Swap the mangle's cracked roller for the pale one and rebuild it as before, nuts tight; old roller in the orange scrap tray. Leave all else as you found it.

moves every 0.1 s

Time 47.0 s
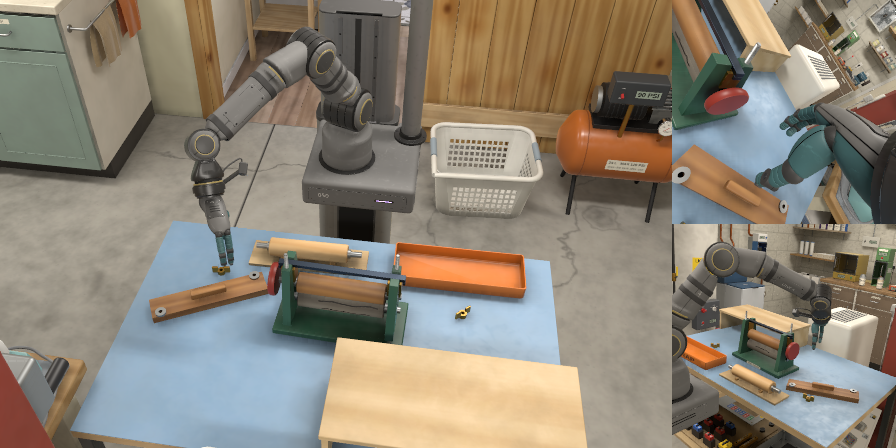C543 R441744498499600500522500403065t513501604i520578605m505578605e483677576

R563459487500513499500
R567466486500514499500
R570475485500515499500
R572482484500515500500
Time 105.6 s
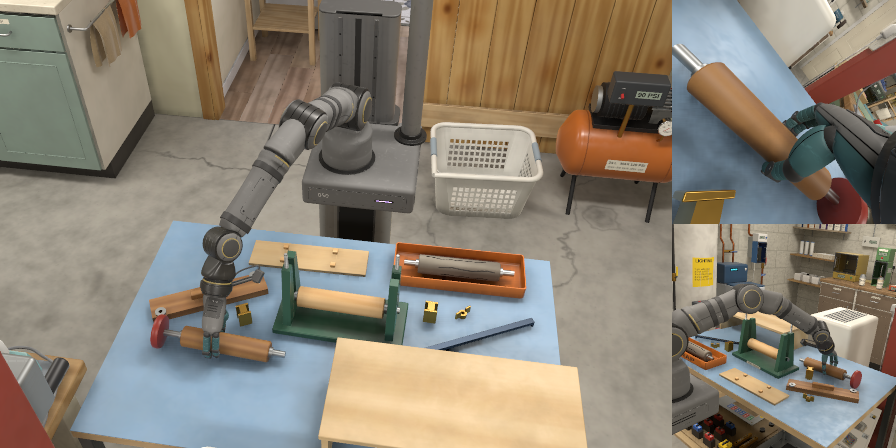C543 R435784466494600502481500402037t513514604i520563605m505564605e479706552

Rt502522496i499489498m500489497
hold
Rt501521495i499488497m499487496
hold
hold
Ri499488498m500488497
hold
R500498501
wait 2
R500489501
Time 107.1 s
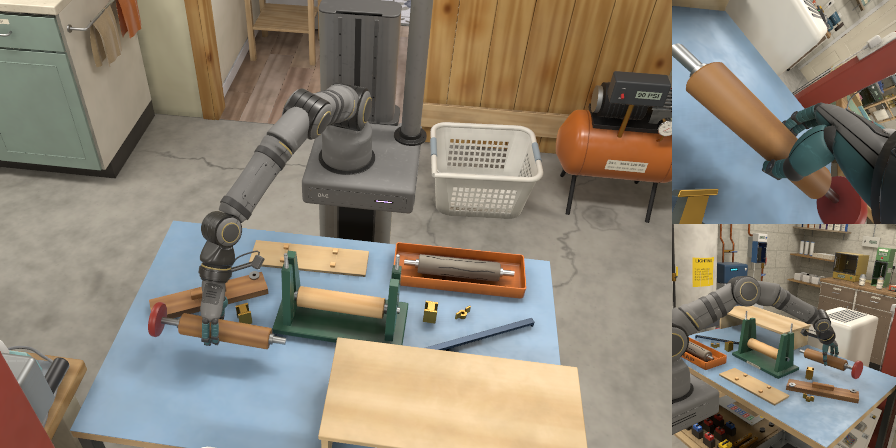C543 R436771466494600502481500402035t513515604i521563606m506563606e481700554

R519424508500500499500
R529423510
R537428513499500498500
R546435517
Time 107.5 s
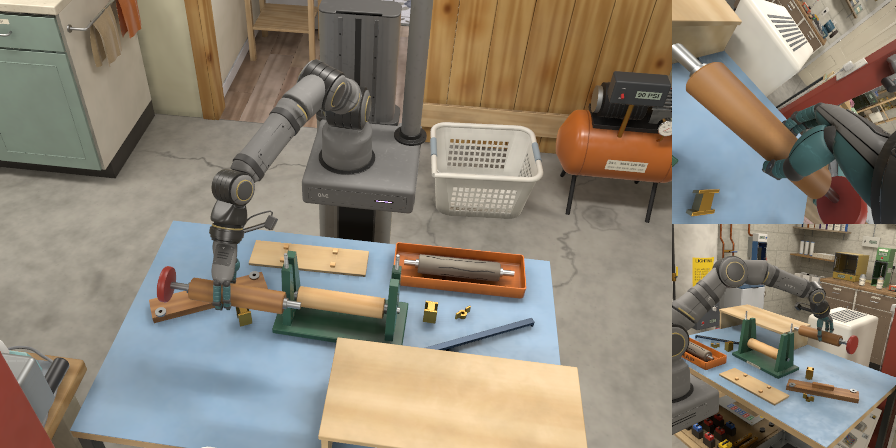C543 R446747470495600501481500402035t513515604i521563606m506563606e489687560

R554442520500500498500
R561451522500500498500
R566460524500500498500t503521495
R570470525500500497500
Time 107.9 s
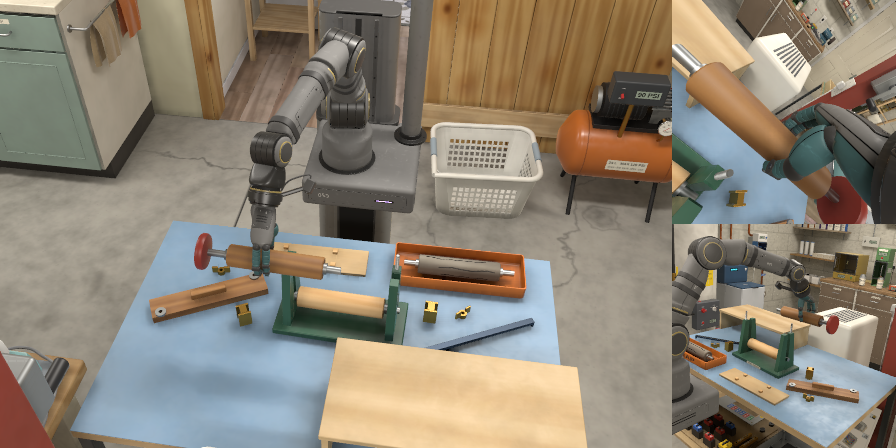C543 R466732477496600500481499402035t513515604i521562606m506563606e499675573

R572480526
R571492525500500497500
R566503523
R548513517500500498500
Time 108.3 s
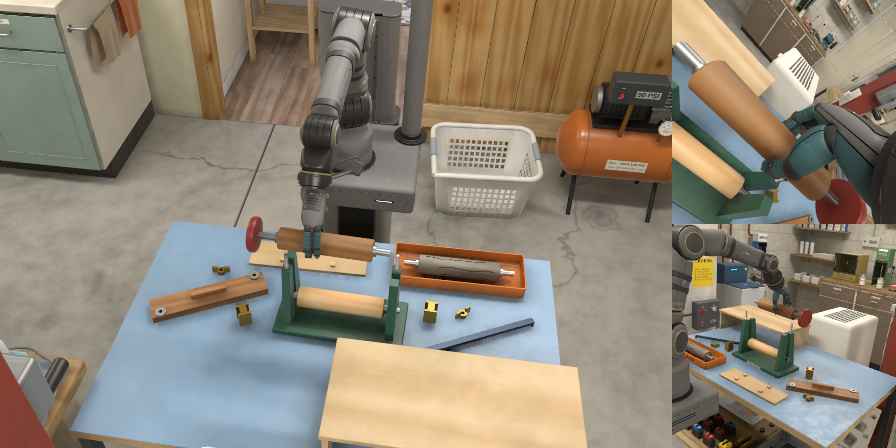C543 R489730485499600499481499402035t514515604i521562606m506563606e505669586

R530519511
R513515505
hold
R501501501
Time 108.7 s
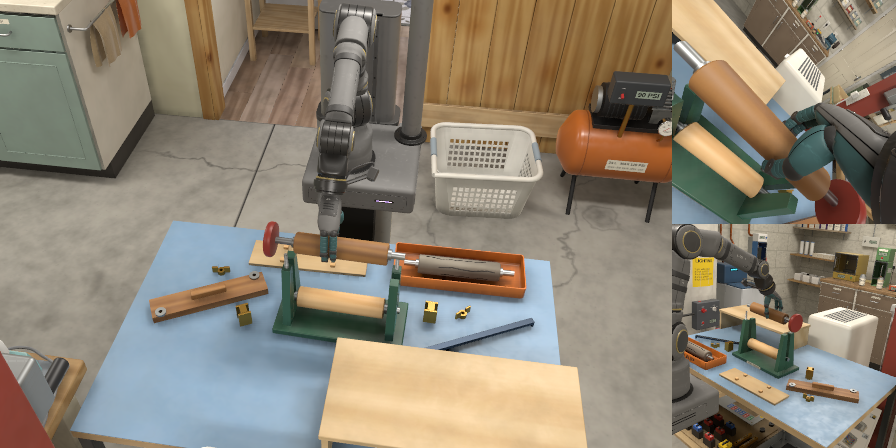C543 R495735487500600500481499402035t514515604i521562606m506563606e506668588

Rt500521495m499488496
hold
hold
hold
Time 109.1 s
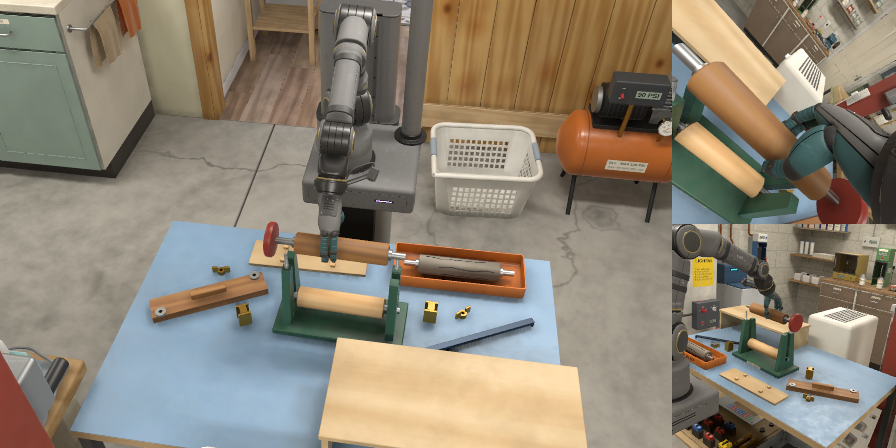C543 R495736487500600500481500402035t513515604i521562606m506563606e506668588

hold
hold
R499498500
hold
hold
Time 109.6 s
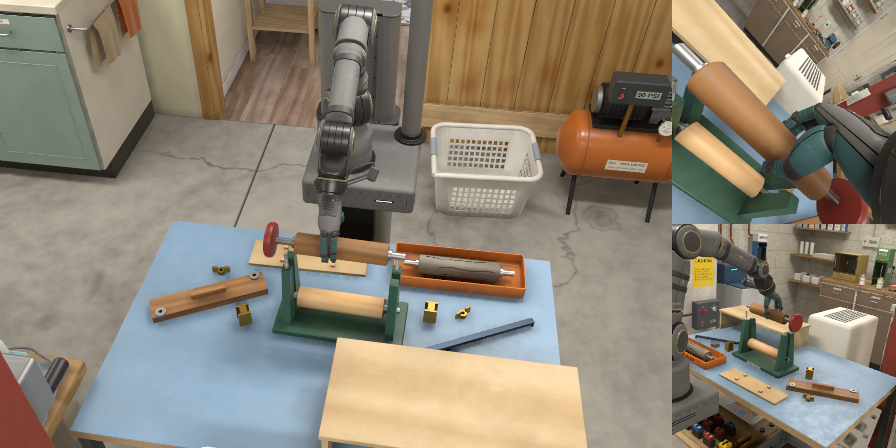C543 R495736487500600500481500402035t513515604i521562606m506563606e507668588

R499499500
R499503499500499500500
R499519499
R499535500
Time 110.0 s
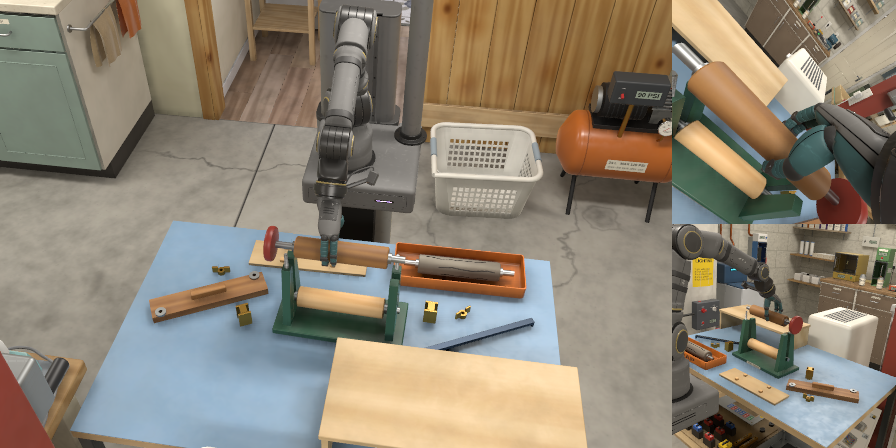C543 R495739486500600500482500402035t513515604i521562606m506563606e507668587

R498538501
R499530501
R499522500
R499520500
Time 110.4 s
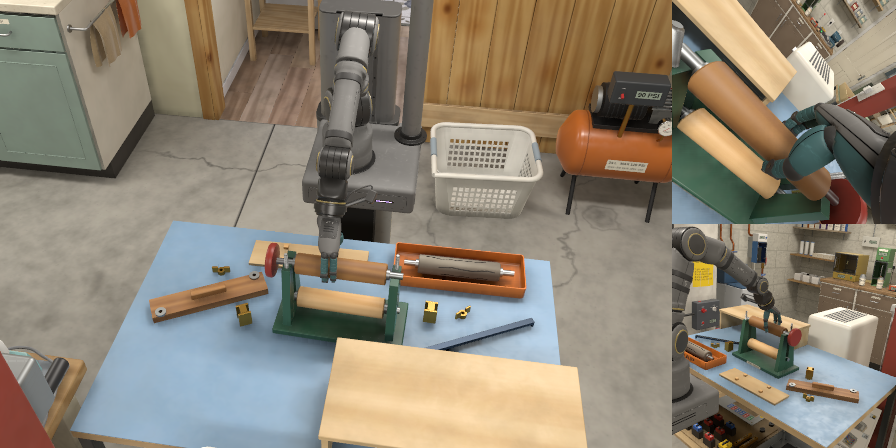C543 R494751486500600500482500402035t513515604i521562606m506563606e507670583

R499526500
R500533501
R499531501
R500523501
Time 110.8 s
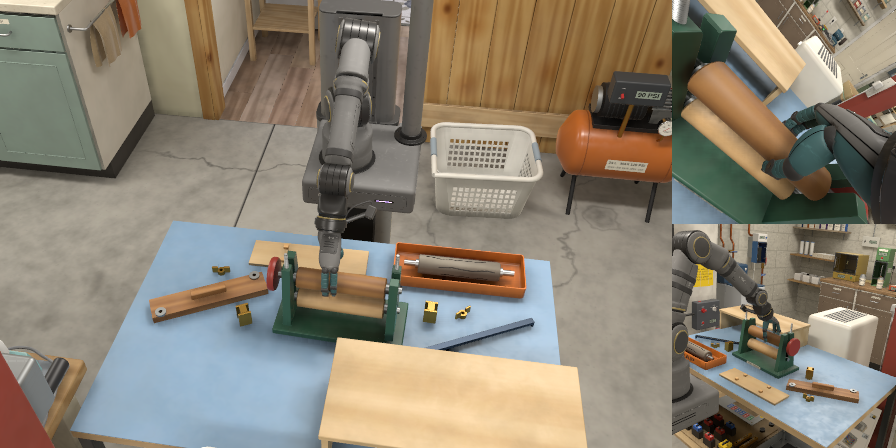C543 R494761486500600500482500402035t513515604i520562606m505563606e508672579

R499513501
R500507500
R499503500
hold
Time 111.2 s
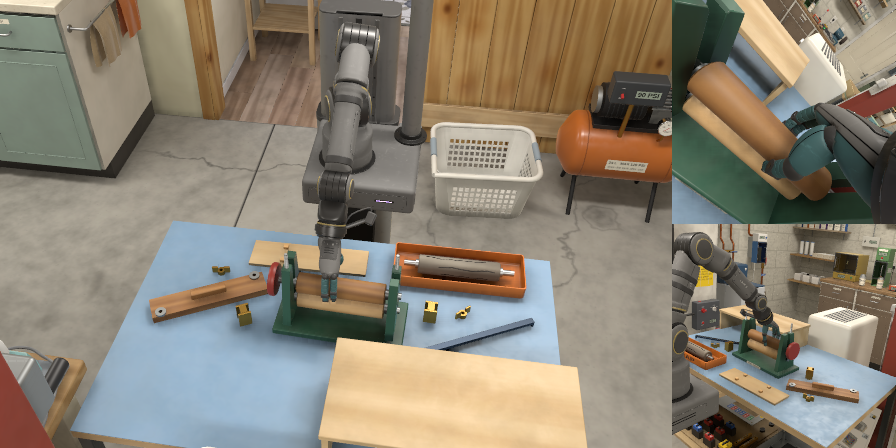C543 R495765486500600500482500402035t513515604i520562606m505562606e508673576

hold
R499500500t500516496i499491498m499491497
Rt500506499i500497499m500497499
Rt500499500i500501500m500501500
Rt500499500i500502500m500502500
Rt500499500i500502500m500502500
Rt500498500i500502500m500502500
Rt500495500i500505500m500505500
Rt500493500i500507500m500507500
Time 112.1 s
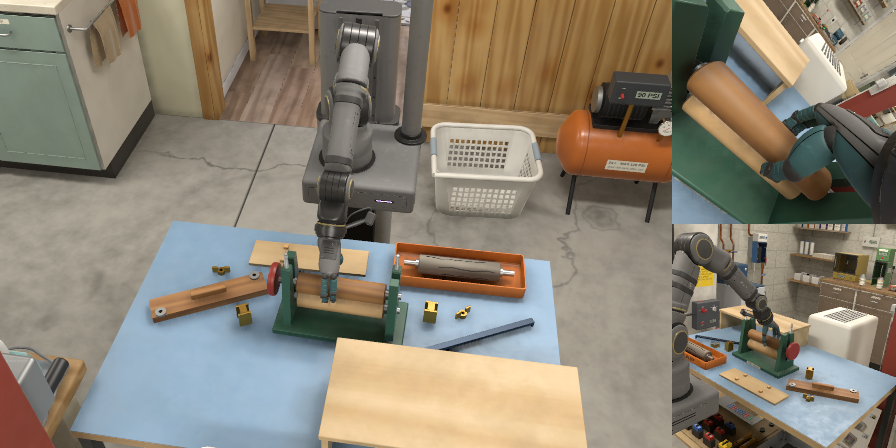C543 R494765486500600500482500402043t513511604i521566605m505566606e507673576

Rt500495500
Rt499498500i499503500
R499497500
R499485500
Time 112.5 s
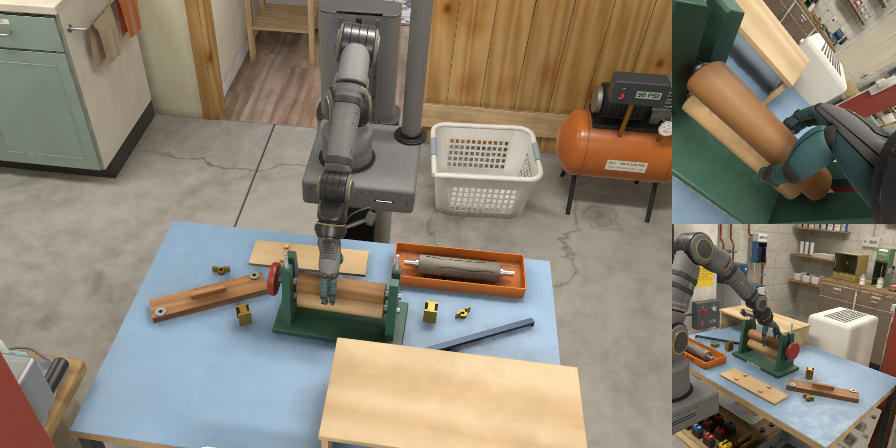C543 R494764487500600500482500402053t513507604i520572605m505572606e507673576

R498470500
R489452500500497500500e497490520
R477441500500493500500
R457445499501487500500
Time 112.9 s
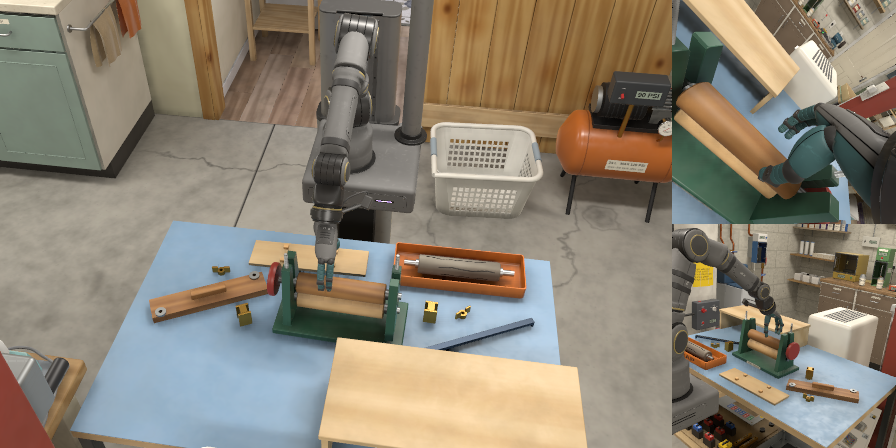C543 R492751486500600499485499401053t512507604i520572605m505572606e506670582

R439458498501481500500
R427480497500477499500
R422501497500475499500
R425524497499476500500
